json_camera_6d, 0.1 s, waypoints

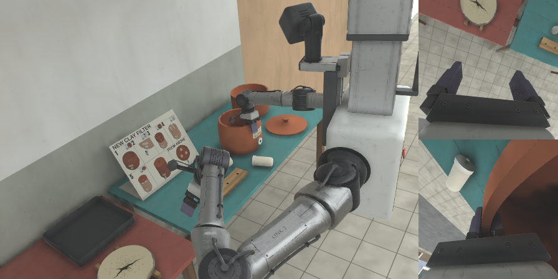R 226 -50 1860, 27 90 34, -54 -15 83, 13. L -39 177 1064, -29 68 67, 46 -52 72, 94. Base. Camera 1086, -14 -85 -51
{"right": {"position": [0.226, -0.050, 1.860], "rotation": [-0.794, 0.406, -0.452, -0.545, -0.146, 0.826], "gripper": 0.013}, "left": {"position": [-0.039, 0.177, 1.064], "rotation": [-0.840, -0.516, 0.167, 0.461, -0.518, 0.721], "gripper": 0.094}, "base": [0.000, 0.000, 0.000]}

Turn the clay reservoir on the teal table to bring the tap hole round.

{"right": {"position": [0.246, -0.057, 1.867], "rotation": [-0.717, 0.443, -0.537, -0.633, -0.092, 0.769], "gripper": 0.001}, "left": {"position": [-0.039, 0.177, 1.064], "rotation": [-0.840, -0.516, 0.167, 0.461, -0.518, 0.721], "gripper": 0.094}, "base": [0.000, -0.001, 0.001]}
